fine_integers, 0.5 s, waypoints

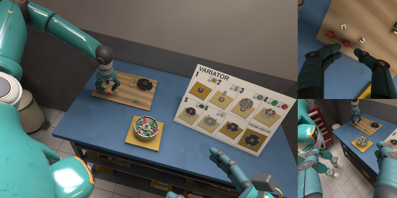R 403 -97 330, -25 83 -50, 97 25 -5, 126, tips 0 -75 146, 12 74 147, -12 74 147. L 352 451 62, 7 15 -99, 99 -16 4, 29, tips 0 24 145, 12 -22 147, -12 -22 147. Base. Camera 217 -133 687, 37 55 -75, 90 -41 14
40268,-9707,33023,-13596,-17103,-7212,12610,0,-7489,14558,1151,7362,14674,-1151,7362,14674,35183,45145,6232,-23283,-19868,-2346,2880,0,2374,14546,1151,-2244,14680,-1152,-2188,14699,0,0,0

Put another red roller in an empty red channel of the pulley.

40309,-9686,33025,-13598,-17102,-7203,12610,0,-7487,14559,1151,7361,14675,-1152,7361,14675,35087,45341,4654,-23319,-19843,-2421,2902,0,2385,14544,1152,-2254,14675,-1152,-2222,14708,-1,3,1
